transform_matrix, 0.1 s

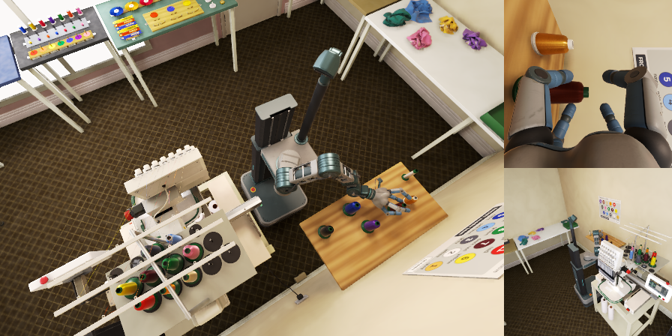R 568 362 114, 72 69 -4, 51 -49 71, 76, tips 0 -47 158, 47 0 158, 0 47 158, -47 0 157. Base. Camera 480 -475 1338, -33 18 -93, 45 89 1
matrix: -0.472 0.508 0.720 0.568 0.527 -0.492 0.693 0.362 0.707 0.707 -0.036 0.114; gripper: 0.076; thumb: 0.000 -0.047 0.158; index: 0.047 0.000 0.158; middle: 0.000 0.047 0.158; ring: -0.047 0.000 0.157
base: 0.000 0.000 0.000

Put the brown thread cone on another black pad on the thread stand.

matrix: -0.472 0.508 0.720 0.568 0.527 -0.492 0.693 0.362 0.707 0.707 -0.036 0.112; thumb: 0.000 -0.047 0.157
